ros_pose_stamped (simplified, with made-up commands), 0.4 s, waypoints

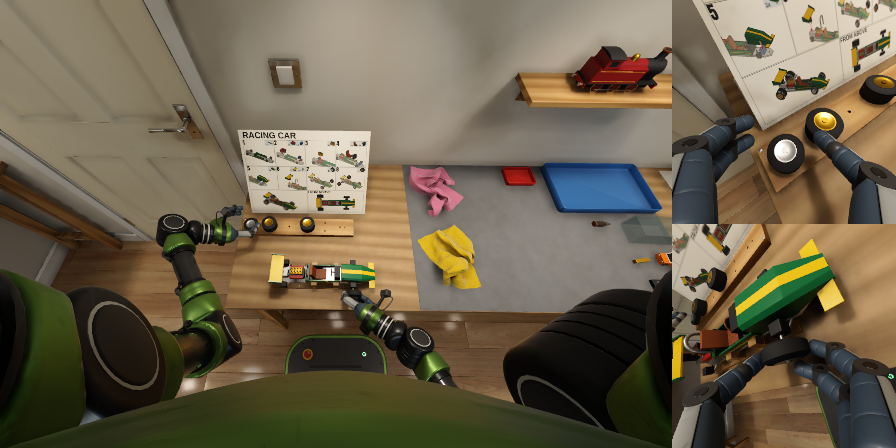R 285 -51 842, 60 38 -70, -19 -79 -59, 37, tips 0 -29 145, 12 34 147, -12 17 144. L 544 301 877, 71 -41 -57, -58 -80 -16, 64, tips 0 42 145, 12 -40 147, -12 -40 147. Base. Head 0 62. Camera 96 0 1684, 47 0 -88, 0 -100 0
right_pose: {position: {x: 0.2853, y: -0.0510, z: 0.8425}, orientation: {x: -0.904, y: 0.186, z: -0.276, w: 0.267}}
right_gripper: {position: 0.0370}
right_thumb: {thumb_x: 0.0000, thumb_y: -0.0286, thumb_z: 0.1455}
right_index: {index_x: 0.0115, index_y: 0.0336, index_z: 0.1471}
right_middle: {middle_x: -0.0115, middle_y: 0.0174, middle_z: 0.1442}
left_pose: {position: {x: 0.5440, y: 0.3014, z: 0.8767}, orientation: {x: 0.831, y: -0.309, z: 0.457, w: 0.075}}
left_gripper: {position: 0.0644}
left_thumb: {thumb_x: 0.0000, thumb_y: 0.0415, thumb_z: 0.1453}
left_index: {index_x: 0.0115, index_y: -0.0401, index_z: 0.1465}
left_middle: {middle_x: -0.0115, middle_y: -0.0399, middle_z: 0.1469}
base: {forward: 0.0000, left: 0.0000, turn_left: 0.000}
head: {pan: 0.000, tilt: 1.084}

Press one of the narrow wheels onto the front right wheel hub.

right_pose: {position: {x: 0.2946, y: -0.0514, z: 0.8420}, orientation: {x: -0.904, y: 0.186, z: -0.276, w: 0.267}}
right_gripper: {position: 0.0219}
right_thumb: {thumb_x: 0.0000, thumb_y: -0.0181, thumb_z: 0.1432}
right_index: {index_x: 0.0115, index_y: 0.0149, index_z: 0.1431}
right_middle: {middle_x: -0.0115, middle_y: 0.0168, middle_z: 0.1444}
left_pose: {position: {x: 0.5439, y: 0.3014, z: 0.8768}, orientation: {x: 0.831, y: -0.309, z: 0.457, w: 0.075}}
left_gripper: {position: 0.0650}
left_thumb: {thumb_x: 0.0000, thumb_y: 0.0420, thumb_z: 0.1453}
left_index: {index_x: 0.0115, index_y: -0.0399, index_z: 0.1467}
left_middle: {middle_x: -0.0115, middle_y: -0.0403, middle_z: 0.1469}
